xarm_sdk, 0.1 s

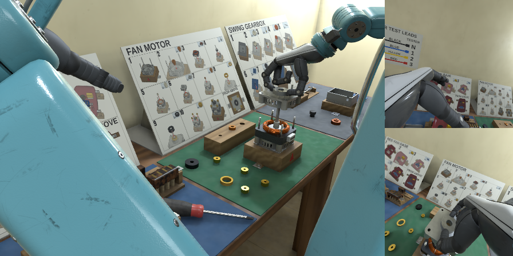R 428 -225 177, -2 38 -93, 100 4 0, 20, tips 17 22 107, 17 70 108, 6 45 63. L 357 352 372, 32 -80 -50, -95 -30 -13, 96, tips 15 12 123, 21 -106 124, 4 -106 125. Base. Camera 6 528 484, 62 -65 -43, -72 -69 2
right.set_servo_cartesian([427.6, -225.3, 176.7, 180.0, -22.1, 92.4])
right.set_gripper_position(180)
right.move_thumb(17.4, 22.3, 106.6)
right.move_index(17.0, 70.3, 108.0)
right.move_middle(6.5, 44.8, 63.0)
left.set_servo_cartesian([357.4, 351.7, 372.2, -165.9, -58.9, -84.5])
left.set_gripper_position(850)
left.move_thumb(15.1, 11.9, 123.1)
left.move_index(21.2, -105.6, 124.3)
left.move_middle(4.1, -106.1, 125.3)
base.move(0.0, 0.0, 0.0)

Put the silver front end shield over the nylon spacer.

right.set_servo_cartesian([426.3, -225.9, 159.7, 179.9, -22.2, 92.5])
right.set_gripper_position(47)
right.move_thumb(17.9, 33.1, 102.7)
right.move_index(18.8, 59.2, 103.9)
right.move_middle(6.5, 44.8, 62.9)
left.set_servo_cartesian([357.1, 351.4, 372.5, -165.9, -59.0, -84.6])
base.move(0.0, -0.2, 0.0)
